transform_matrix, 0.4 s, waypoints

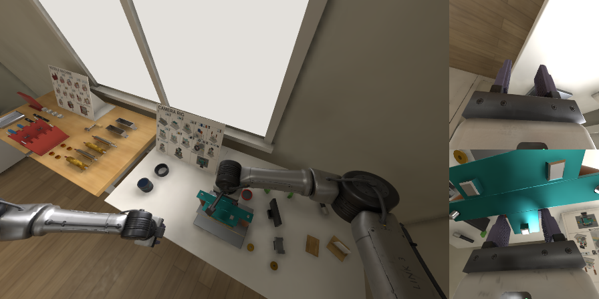R 441 32 195, -1 0 -100, 27 96 0, 58. L 280 295 89, 0 0 -100, 100 -1 0, 44. Base. Camera 233 12 779, 59 10 -80, 16 -99 0
right matrix: -0.963 0.269 -0.008 0.441 0.269 0.963 -0.001 0.032 0.007 -0.003 -1.000 0.195; gripper: 0.058
left matrix: 0.010 1.000 0.002 0.280 1.000 -0.010 -0.003 0.295 -0.003 0.002 -1.000 0.089; gripper: 0.044
base: 0.000 0.000 0.000

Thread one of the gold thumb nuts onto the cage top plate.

right matrix: -0.963 0.270 -0.008 0.464 0.270 0.963 -0.002 -0.006 0.007 -0.004 -1.000 0.251
left matrix: 0.009 1.000 0.002 0.273 1.000 -0.009 -0.003 0.181 -0.003 0.002 -1.000 0.087
